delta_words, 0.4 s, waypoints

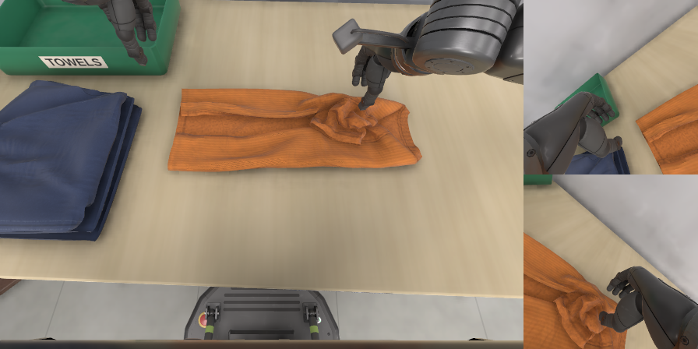R 182 357 336, 0 100 0, 4 0 100, 41, tips 15 19 124, 21 75 126, 4 74 125, -13 75 122, -28 77 109. L -187 281 362, 0 100 0, 2 0 -100, 39, tips 15 -20 124, 21 -74 125, 4 -74 125, -13 -75 122, -27 -76 110. Base. Head 0 54. Camera 432, 0 90 43, 100 0 0

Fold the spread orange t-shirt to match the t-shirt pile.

R right 117 up 79 open 1t500499500i500500500m500500500r500500500l500500500 L right 0 close 1t500500500i500500500m500500500r500501500l500500500 B500500500 E500499
